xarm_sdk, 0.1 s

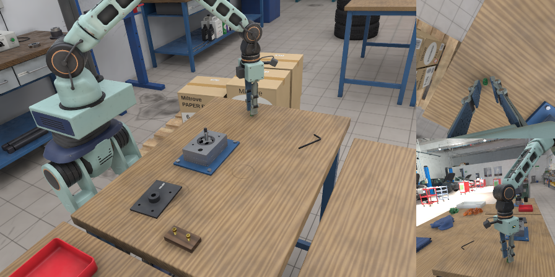R 448 400 917, -1 0 -100, 75 -67 -1, 28. Base. Camera 928 -589 1477, -49 69 -53, 85 52 -11
arm.set_servo_cartesian([448.4, 400.4, 917.0, -179.7, 0.5, 48.3])
arm.set_gripper_position(171)
base.move(0.0, 0.0, 0.0)

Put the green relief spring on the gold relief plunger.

arm.set_servo_cartesian([448.3, 400.2, 914.3, -179.7, 0.4, 48.3])
base.move(-0.1, 0.2, 0.0)
